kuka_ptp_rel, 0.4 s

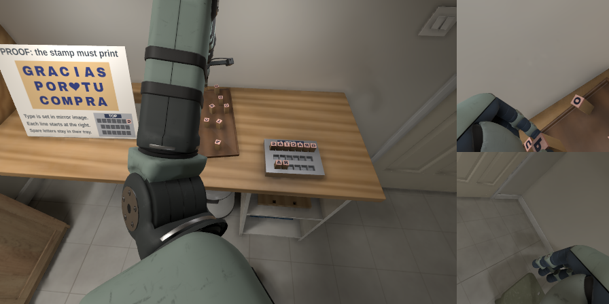R joints 170 65 38 136 82 1 -11, 398 -339 203, 0 0 -100, 94 -35 0, 81, tips 13 -10 103, 18 89 104, 3 90 105, -11 90 102. L joints 146 31 -48 94 6 -7 20, 365 671 109, 1 1 -100, -27 -96 -1, 5, tips 13 -26 104, 13 -51 105, 6 -37 55, -8 -34 49. Torso joints 717. Base. Head 58 54. Camera 92 62 580, 31 49 -81, 85 -53 0

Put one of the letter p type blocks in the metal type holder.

R: PTP_REL {A1 -0.03, A2 -0.05, A3 0.02, A4 0.01, A5 -0.02, A6 -0.01, A7 0.05}
L: PTP_REL {A1 5.06, A2 -7.31, A3 2.29, A4 15.67, A5 -10.60, A6 9.61, A7 -17.42}
L: GRIP(0.0)
L: SET_middle({middle_x 0.1, middle_y -1.1, middle_z -1.5})
L: SET_ring({ring_x 0.0, ring_y -1.0, ring_z -1.5})
